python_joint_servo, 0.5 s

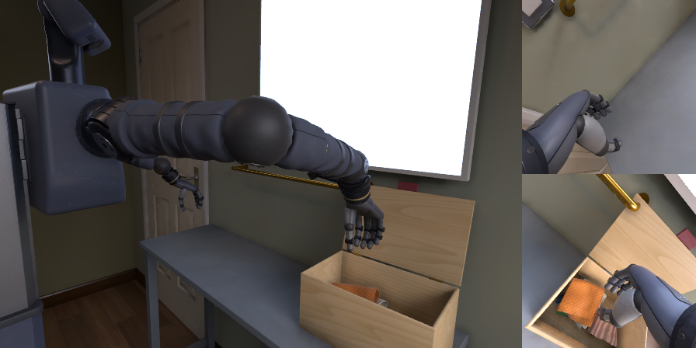R joints 36 91 -49 93 87 -46 6, 472 -551 223, -10 0 -99, 99 -4 -10, 37, tips 15 21 124, 21 73 126, 4 73 125, -12 73 122, -28 75 109. L joints 76 57 -100 99 53 -34 38, 580 241 150, 6 -2 -100, -92 39 -6, 52, tips 14 -14 124, 21 -80 126, 4 -80 126, -12 -81 121, -28 -83 109. Torso joints 798. Camera -224 -815 506, 77 62 -15, 63 -77 1
right.servo_j([0.622, 1.590, -0.854, 1.627, 1.511, -0.800, 0.110])
right.gripper.move(0.037)
right.move_thumb(0.015, 0.021, 0.124)
right.move_index(0.021, 0.073, 0.126)
right.move_middle(0.004, 0.073, 0.125)
right.move_ring(-0.012, 0.073, 0.122)
right.move_little(-0.028, 0.075, 0.109)
left.servo_j([1.323, 0.994, -1.740, 1.730, 0.921, -0.598, 0.670])
left.gripper.move(0.052)
left.move_thumb(0.014, -0.014, 0.124)
left.move_index(0.021, -0.080, 0.126)
left.move_middle(0.004, -0.080, 0.126)
left.move_ring(-0.012, -0.081, 0.121)
left.move_little(-0.028, -0.083, 0.109)
torso.move(0.798)

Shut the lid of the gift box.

right.servo_j([0.623, 1.588, -0.854, 1.625, 1.511, -0.801, 0.109])
right.gripper.move(0.061)
right.move_thumb(0.015, -0.008, 0.125)
right.move_index(0.016, 0.102, 0.125)
right.move_middle(0.005, 0.045, 0.086)
right.move_ring(-0.010, 0.039, 0.086)
right.move_little(-0.022, 0.043, 0.090)
left.move_thumb(0.015, -0.014, 0.124)
